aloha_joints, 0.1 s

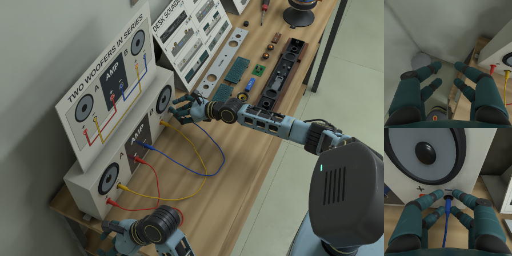R joints 18 41 -18 73 59 -17 74, 663 -397 77, 91 11 -40, 12 -99 0, 14, tips 19 -15 131, 19 15 131, -19 11 130, -19 -12 131. L joints 19 -7 -23 114 150 102 -56, 533 153 197, 61 28 -74, 42 -91 0, 22, tips 19 19 131, 19 -20 131, -19 -19 131, -19 19 131. Torso joints 729. Base. Camera 142 387 1266, 29 -50 -81, -87 -49 -1
[0.329, -0.120, -0.403, 1.996, 2.617, 1.783, -0.973, 0.20, 0.019, 0.019, 0.131, 0.019, -0.020, 0.131, -0.019, -0.019, 0.131, -0.019, 0.019, 0.131, 0.314, 0.719, -0.321, 1.272, 1.028, -0.305, 1.290, 0.13, 0.019, -0.015, 0.131, 0.019, 0.015, 0.131, -0.019, 0.011, 0.130, -0.019, -0.012, 0.131, 0.729, 0.000, 0.000, 0.000]

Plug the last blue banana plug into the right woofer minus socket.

[0.329, -0.120, -0.404, 1.996, 2.617, 1.783, -0.973, 0.19, 0.019, 0.020, 0.131, 0.019, -0.019, 0.131, -0.019, -0.020, 0.131, -0.019, 0.020, 0.131, 0.316, 0.717, -0.323, 1.269, 1.028, -0.302, 1.289, 0.13, 0.019, -0.015, 0.131, 0.019, 0.015, 0.131, -0.019, 0.008, 0.129, -0.019, -0.009, 0.130, 0.729, 0.000, 0.000, 0.000]
